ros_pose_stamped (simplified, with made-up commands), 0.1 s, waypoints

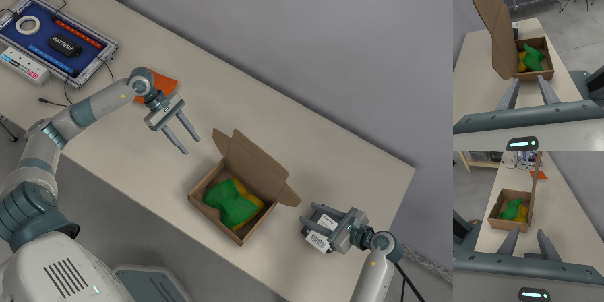R 674 -148 1011, -10 76 -64, 99 13 0, 50. L 539 266 1006, 13 -72 -68, -98 -18 0, 50. Base. Camera 198 -164 2209, 32 26 -91, 75 -66 8
right_pose: {position: {x: 0.6737, y: -0.1483, z: 1.0107}, orientation: {x: -0.599, y: -0.679, z: -0.279, w: 0.320}}
right_gripper: {position: 0.0499}
left_pose: {position: {x: 0.5390, y: 0.2659, z: 1.0056}, orientation: {x: 0.705, y: -0.586, z: 0.307, w: 0.255}}
left_gripper: {position: 0.0499}
base: {forward: 0.0000, left: 0.0000, turn_left: 0.000}

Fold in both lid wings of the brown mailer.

right_pose: {position: {x: 0.6745, y: -0.1491, z: 1.0098}, orientation: {x: -0.604, y: -0.676, z: -0.280, w: 0.315}}
left_pose: {position: {x: 0.6103, y: 0.2905, z: 1.0116}, orientation: {x: 0.691, y: -0.589, z: 0.316, w: 0.275}}
base: {forward: 0.0000, left: 0.0004, turn_left: 0.000}
